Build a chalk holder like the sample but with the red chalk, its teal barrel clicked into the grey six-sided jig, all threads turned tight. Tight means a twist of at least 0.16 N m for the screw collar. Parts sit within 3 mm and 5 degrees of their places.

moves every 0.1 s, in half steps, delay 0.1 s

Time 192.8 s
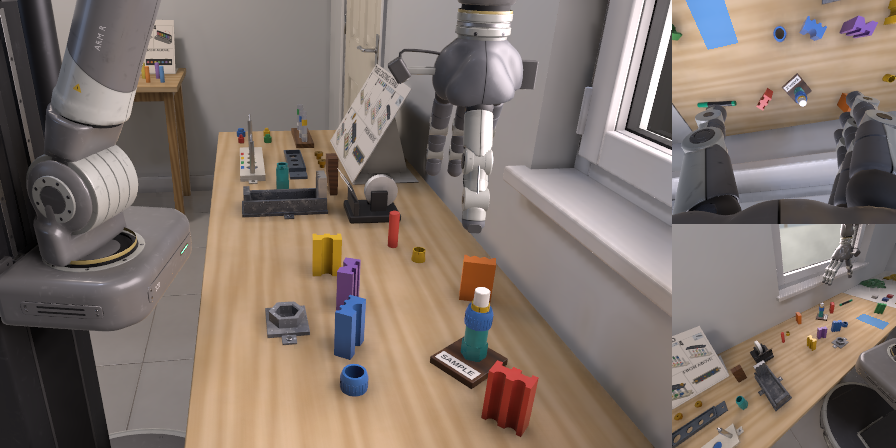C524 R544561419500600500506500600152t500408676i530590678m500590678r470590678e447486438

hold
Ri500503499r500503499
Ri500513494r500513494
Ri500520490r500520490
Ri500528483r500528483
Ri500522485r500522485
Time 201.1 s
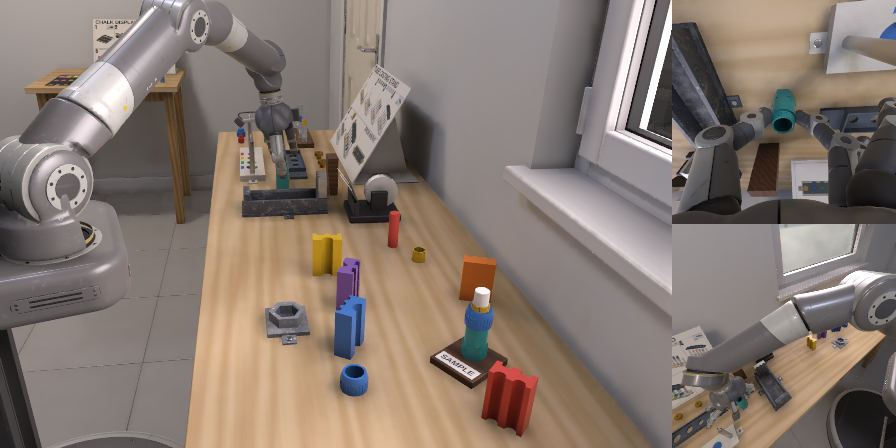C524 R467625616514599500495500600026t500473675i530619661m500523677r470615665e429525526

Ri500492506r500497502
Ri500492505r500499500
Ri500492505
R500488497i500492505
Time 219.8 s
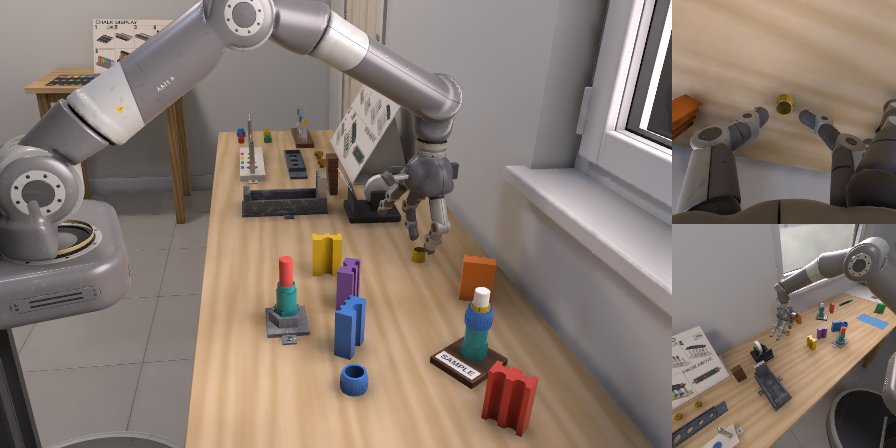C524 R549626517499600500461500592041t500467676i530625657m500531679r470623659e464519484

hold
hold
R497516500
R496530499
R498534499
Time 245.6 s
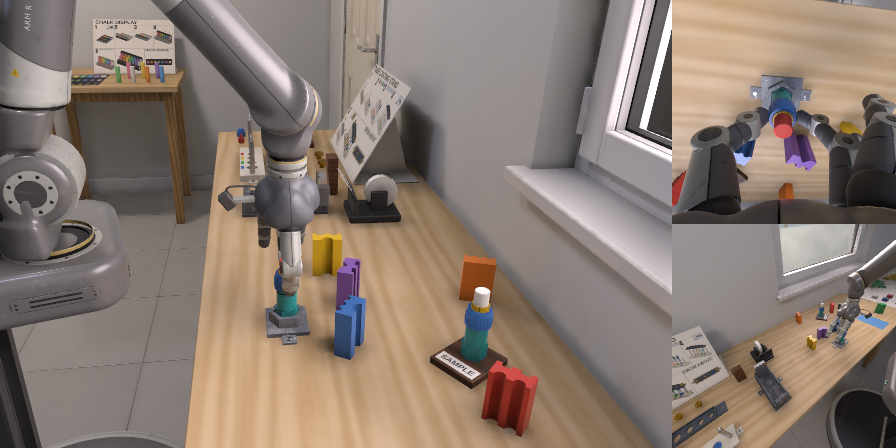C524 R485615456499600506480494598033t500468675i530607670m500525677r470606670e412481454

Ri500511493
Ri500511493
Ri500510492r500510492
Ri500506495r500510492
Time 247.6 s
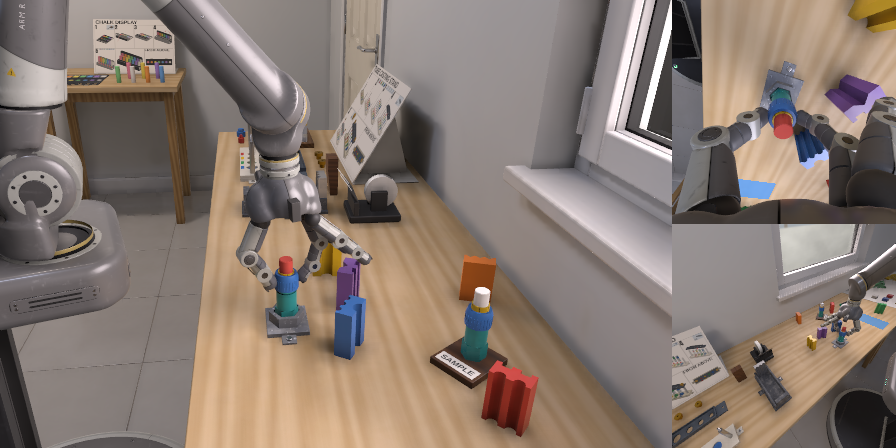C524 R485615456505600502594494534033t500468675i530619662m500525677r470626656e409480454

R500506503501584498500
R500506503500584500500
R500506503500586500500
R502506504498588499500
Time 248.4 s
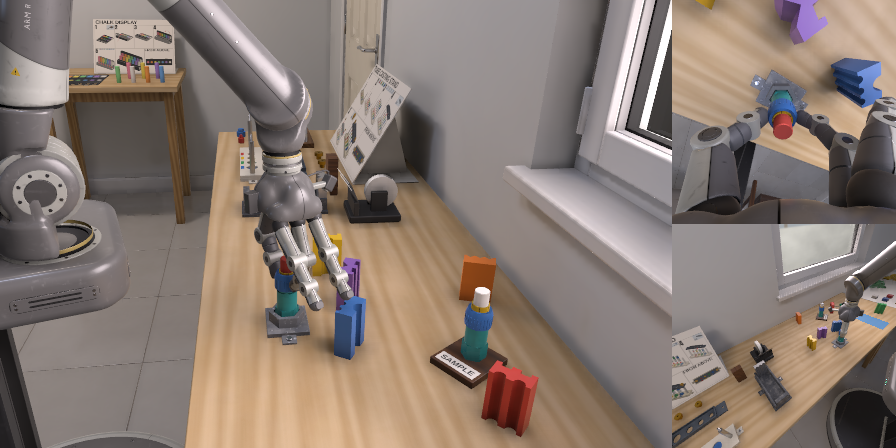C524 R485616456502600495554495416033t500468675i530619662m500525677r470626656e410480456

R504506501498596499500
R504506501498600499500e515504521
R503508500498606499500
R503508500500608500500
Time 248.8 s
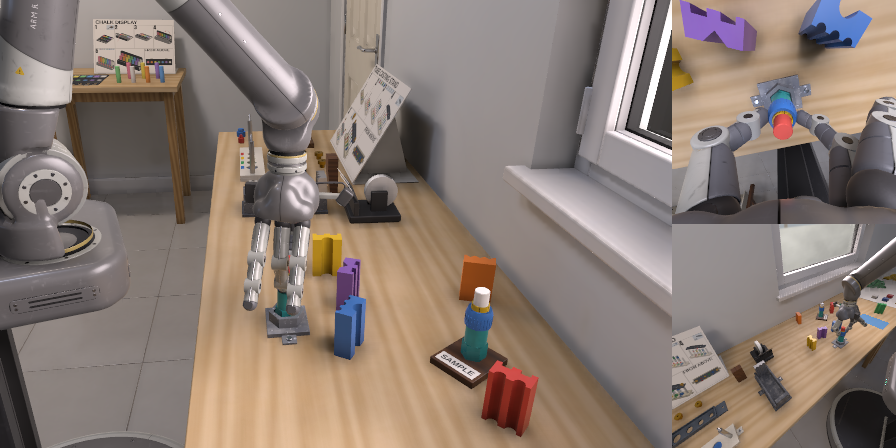C524 R485616456499600494481494402033t500468675i530618662m500525677r470626656e412481458

R503506500500608500500
R503506500500608500500
R503508500500610500500
R501508498499610502500
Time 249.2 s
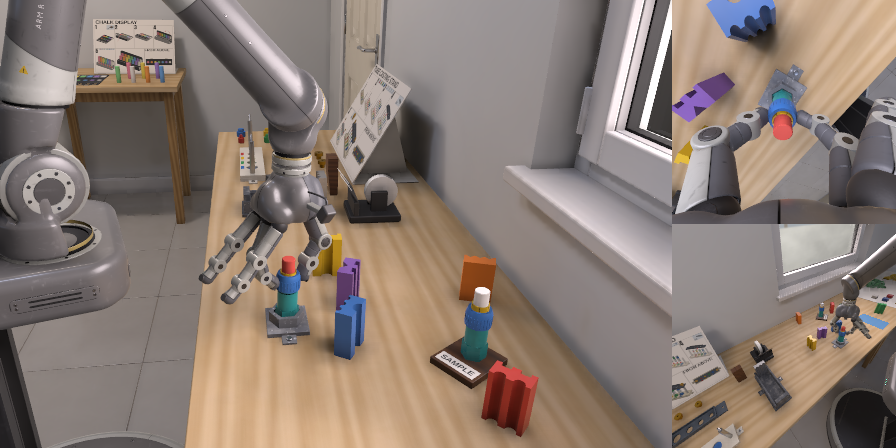C524 R485616456495600497415494448033t500468675i530618662m500525677r470626656e414482461

R502506497499594502500
R501506498500572500500
R501506498498544499500
hold
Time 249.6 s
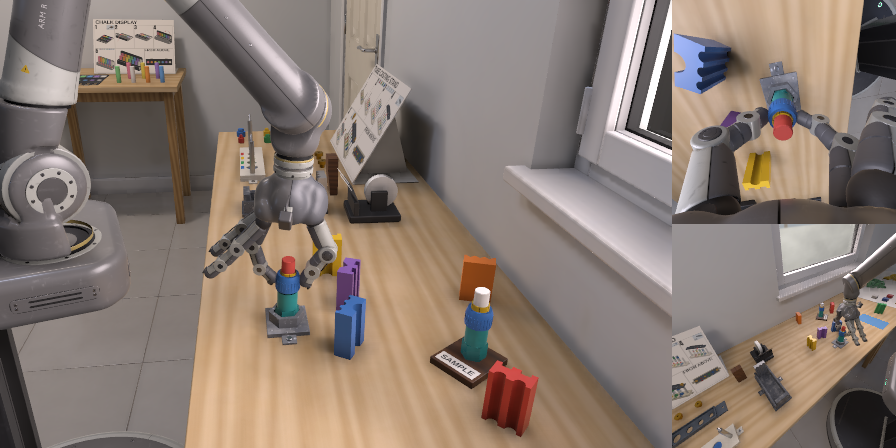C524 R485616456494600501401494510033t500468675i530618662m500525677r470626656e416482463

R501506498500502500500
hold
R501506498500500500500t500516495i500504497m500473490r500501499
Rt500508498i500502498m500487496
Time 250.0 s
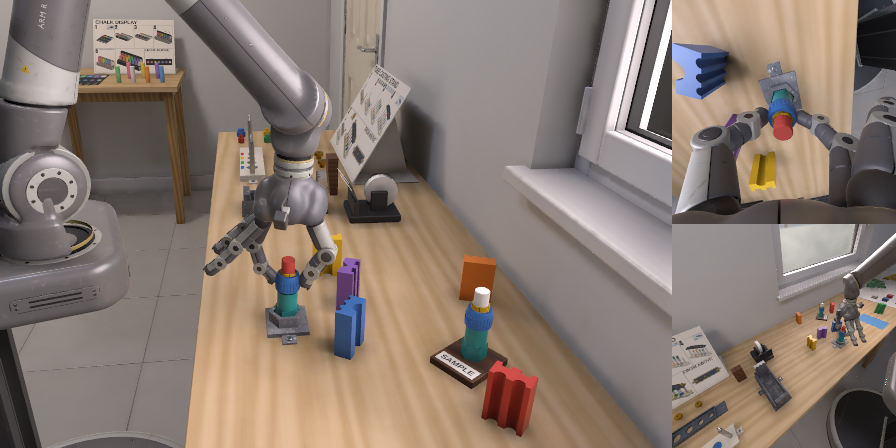C524 R485616456494600501401494513033t500468675i530618662m500525677r470626656e416482463

R501504498t500499500i500499500m500500501r500499500
R501502498500496500500t500498500i500499501m500501500r500499501
R500502497500490500500t500497500m500502500
R500500497500476500500t500496500m500503499
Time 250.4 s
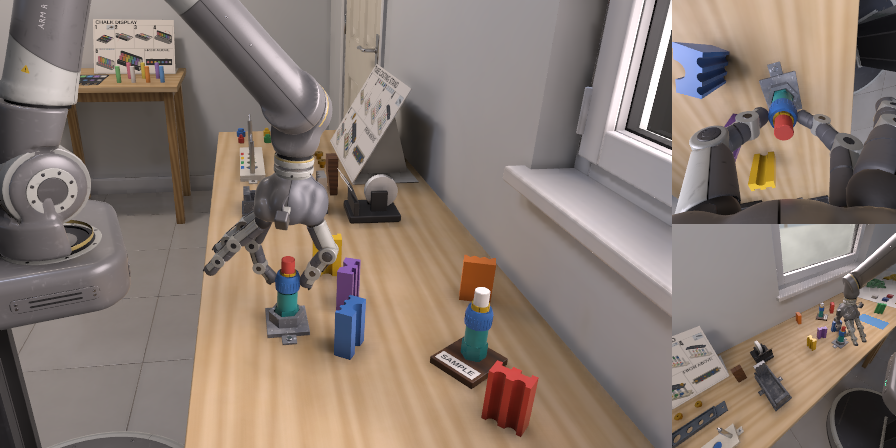C524 R485616456494600501401494511038t500467675i530620661m500528678r470625656e416482463

R500498500500458500500t500496500i500499501
R502496501500436500500t500498500m500502500
R500498500500414500500t500501500
R499500502500400500500t500501500i500502498m500504500
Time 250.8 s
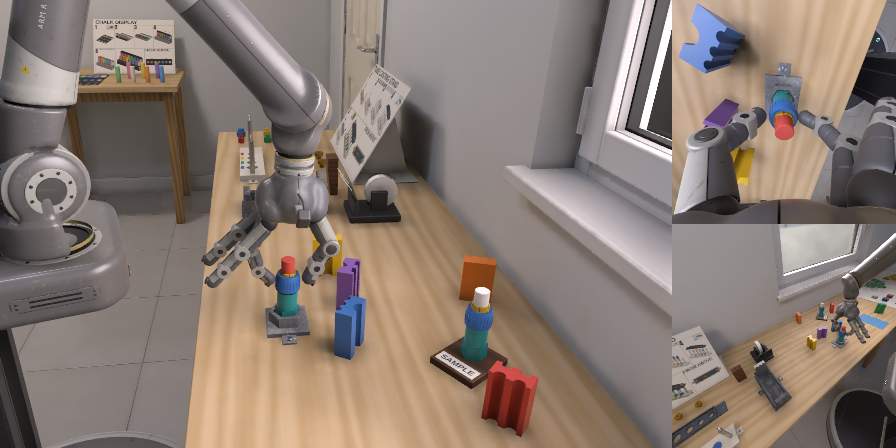C524 R486615456494600498404494471043t500464675i530619662m500530677r470625656e415482462

R499500502500396500500t500500501i500504496
R500500500500396500500i500505496m500503501
R498500499500398500500
R500500500500398500500
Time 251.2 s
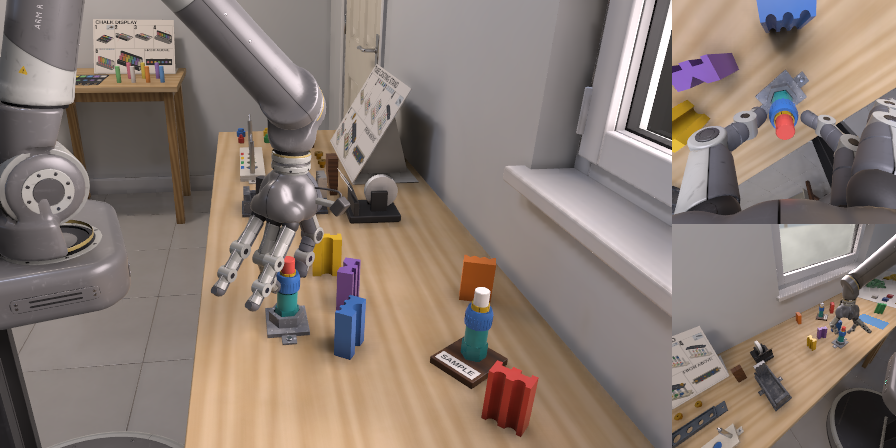C524 R485615456497600494455494411047t500464676i530620662m500534678r470625656e414481460

R500500500500400500500i500505496
R500500500500404500500
R498500499502406501500i500502498
R500500500502408501500i500501499
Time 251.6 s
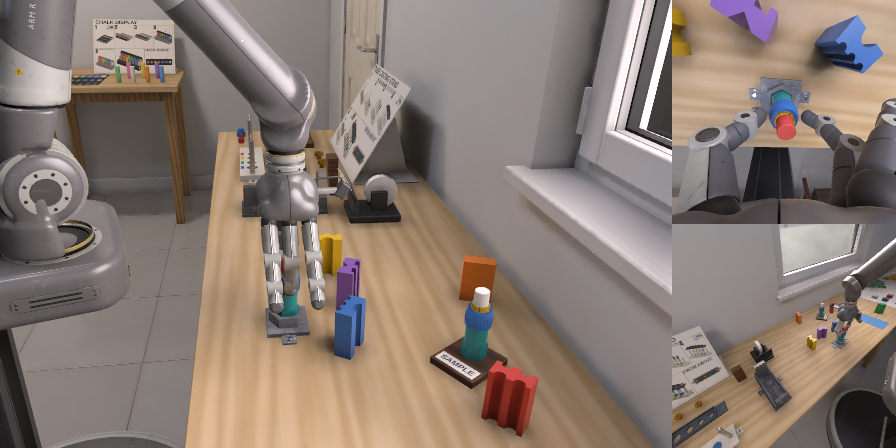C524 R485615456502600494530494405047t500464676i530624657m500534678r470625657e411481458

R500500500500408500500
R500500500500410500500
R498500499500412500500
R500500500500414500500
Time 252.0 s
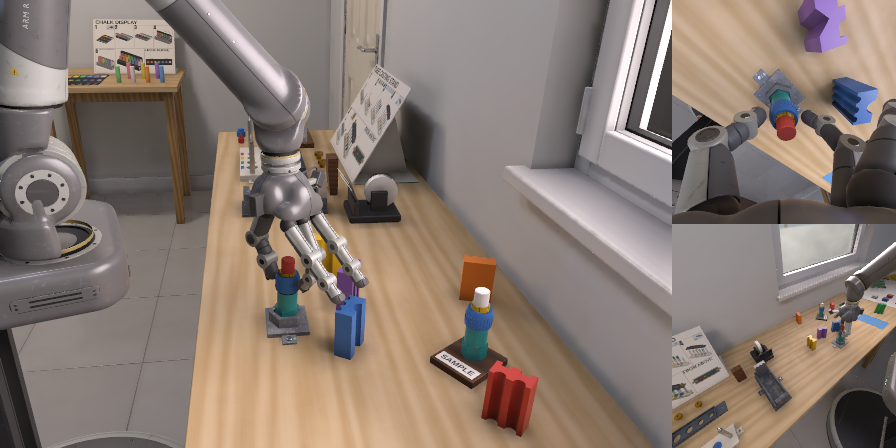C524 R486615456505600496585494447047t500464676i530625657m500534678r470625657e409480456

R500500500500416500500
R500500500502416501500
R500500500502418501500
R501500498500418500500
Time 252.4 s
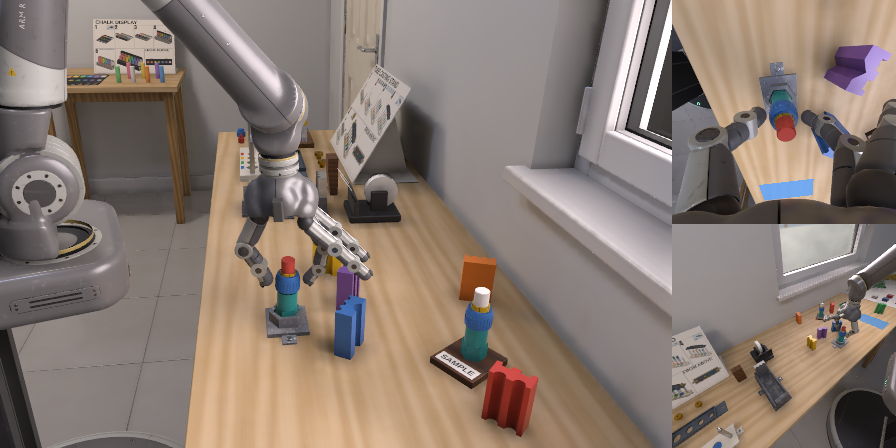C524 R486615456506600501599494510047t500464676i530625657m500534678r470625657e408480455

R501500498500416500500
R500500500500418500500
R500500500500418500500
R500500500500416500500
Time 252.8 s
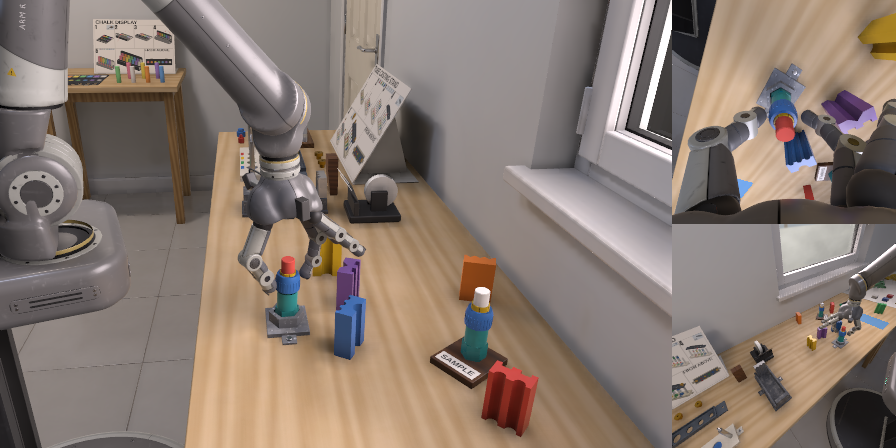C524 R486615456505600504573494568047t500464676i530625657m500534678r470625657e409480454

R501500498500416500500
R501500498500416500500
R500500500500424500500
R500500500500438500500
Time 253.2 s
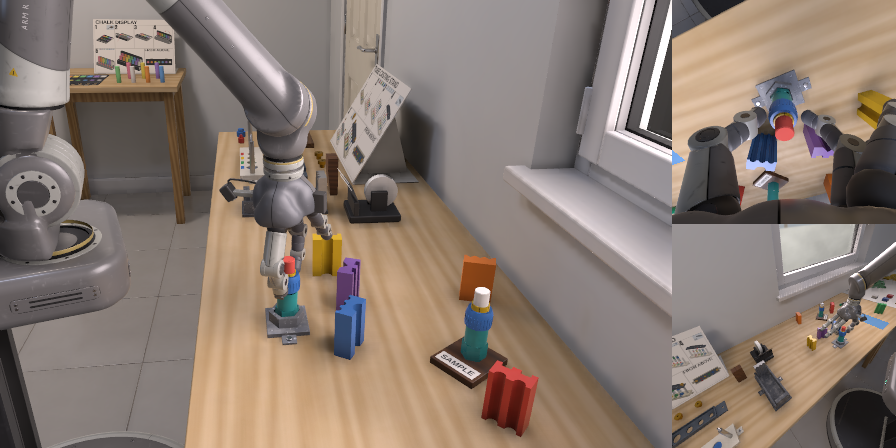C524 R486615456501600506517494598047t500464676i530625657m500534678r470625657e411481454

R500500500500462500500
hold
R500500500500498500500
hold
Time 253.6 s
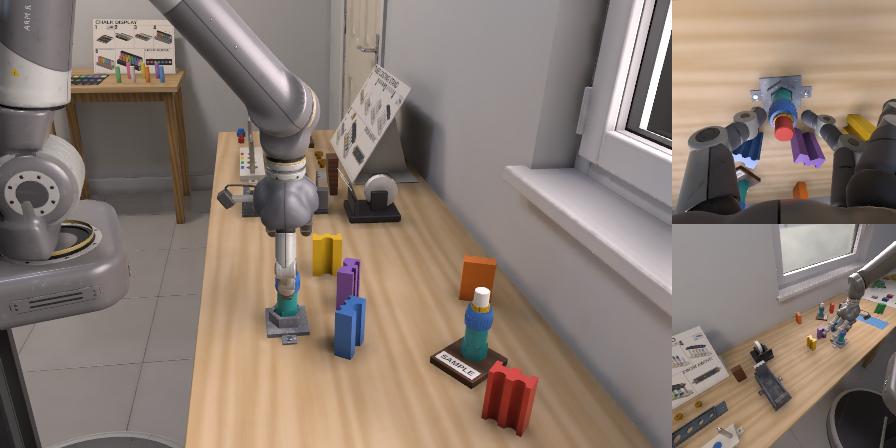C524 R486615456500600506494494600047t500464676i530625657m500534678r470625657e412481454

Rt500502500m500497500
Rt500505500m500494500
Rt500505500
Rt500505500m500494500
Rt500499500m500494500
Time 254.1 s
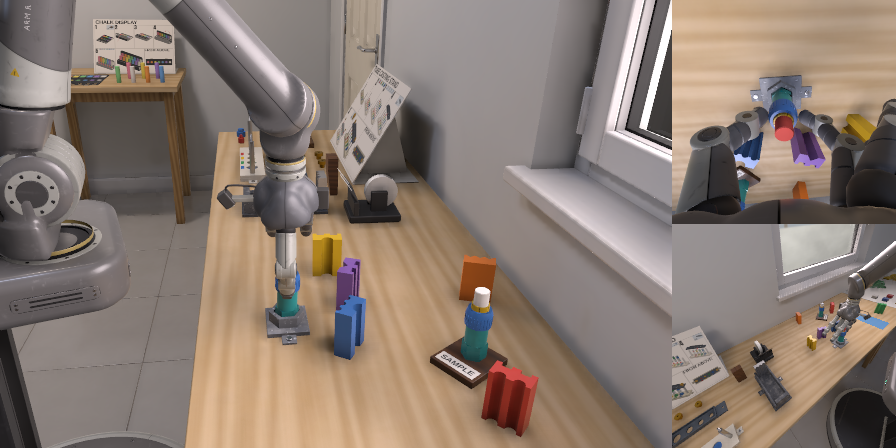C524 R486615456500600506493494600040t500467676i530625657m500530678r470625657e412481454

Rt500502500m500496499
Rt500510497i500496503m500486495r500497503
R500500500t500518495i500493506m500476491r500493506
Rt500521493i500493506m500471488r500492507
Ri500492506r500492506
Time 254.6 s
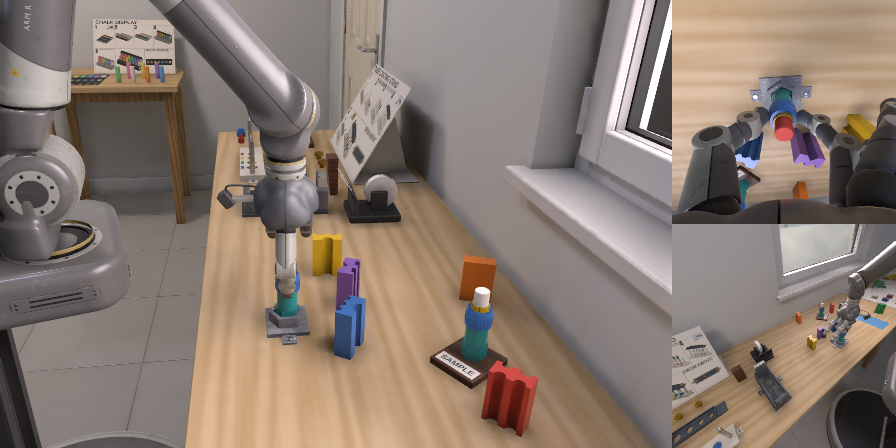C524 R486616456500600506493494600036t500468676i530621660m500527678r470623659e412481454

Rt500520493i500492506m500471488r500492506
Ri500492506r500492506
Ri500492505r500492505
Ri500492505r500492505
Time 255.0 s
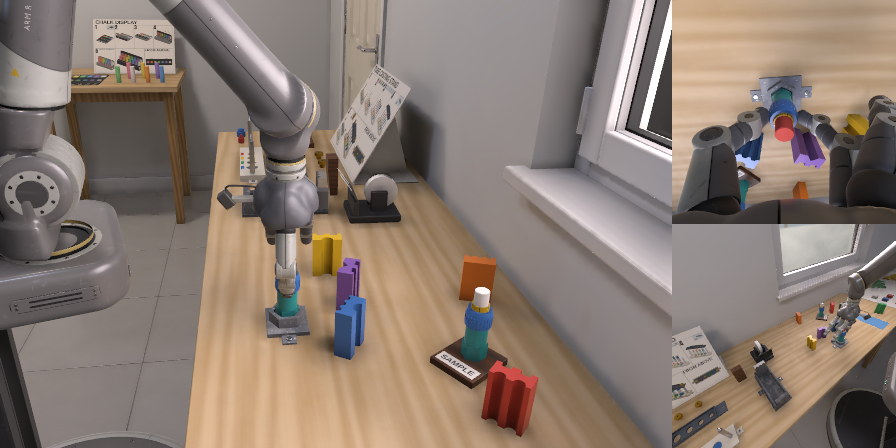C524 R486616456500600506494494600035t500469676i530612667m500527678r470613667e412481454

Ri500492505
Ri500492504r500493504
hold
hold
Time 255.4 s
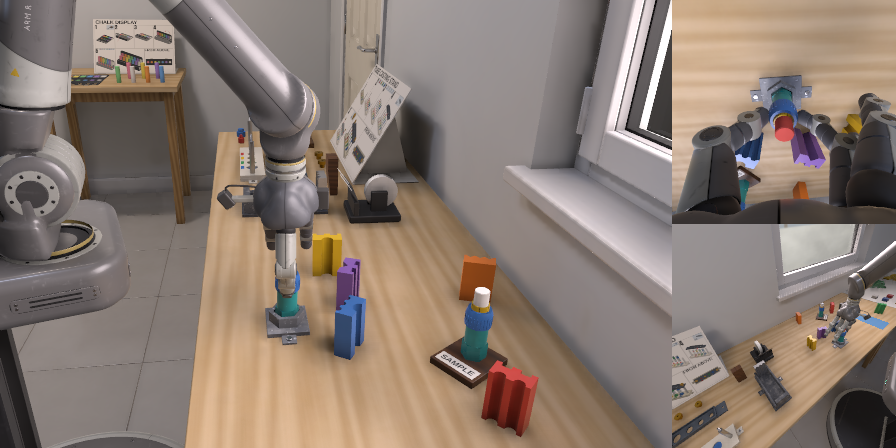C524 R486616456500600506494494600035t500469675i530602673m500527678r470604672e412481454

Ri500511493r500509494
Ri500511493r500511493
Ri500511493r500511493
Ri500511493r500511492
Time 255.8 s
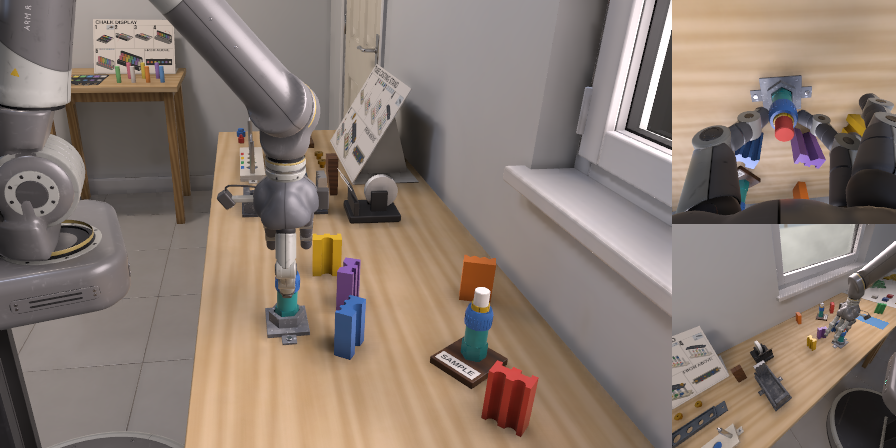C524 R486616456500600506494494600035t500469675i530606670m500527678r470607670e412481454

Ri500511492r500511492
Ri500510493r500510492
Ri500508494r500509493
Ri500505496r500506495
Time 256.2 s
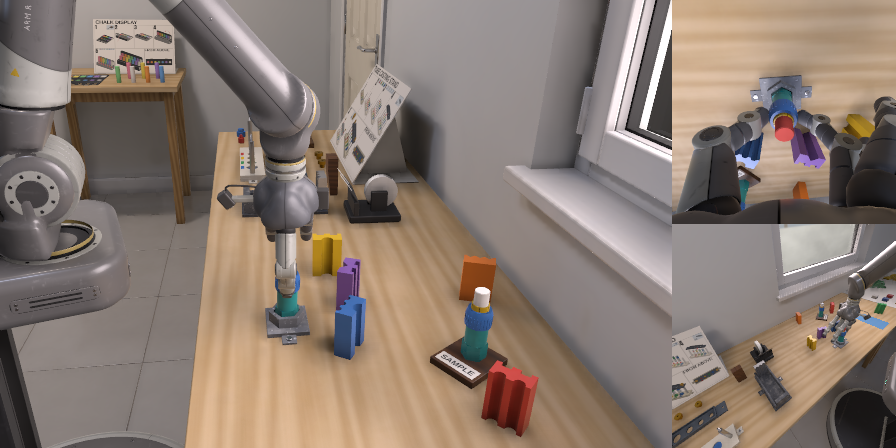C524 R486616456500600506494494600035t500469675i530619661m500527678r470620661e412481454

hold
hold
R499500502500524500500
R499502502500548500500
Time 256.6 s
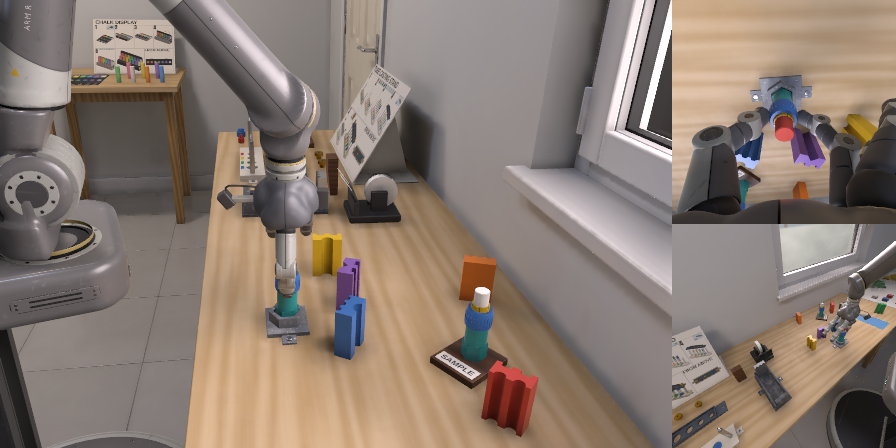C524 R486616456500600506496494600035t500469675i530624658m500527678r470626656e412481454

R499504502500568500500
R500506500500582500500
R499506502502586501500
R499504502502586501500
